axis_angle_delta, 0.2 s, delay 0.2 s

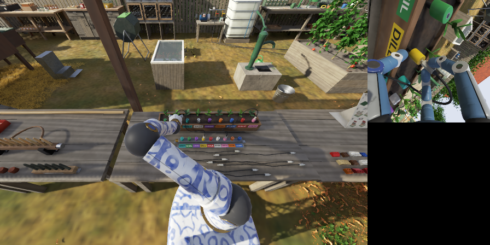R 615 203 138, 80 0 -60, 60 -1 80, 34, tips 0 -51 147, 13 0 142, -11 -1 141. Base. Head 0 51. Camera 15 151 825, 63 0 -78, 0 -100 0

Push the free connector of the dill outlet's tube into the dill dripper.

position: 0.0 -0.1 -0.4; rotation: 0.07 0.99 -0.07 6.5; gripper: 3.4; thumb: 0.0 1.4 0.0; index: 0.3 0.9 0.4; middle: -0.6 1.0 0.5
base: 0.0 0.0 0.0
head: 0.1 0.0
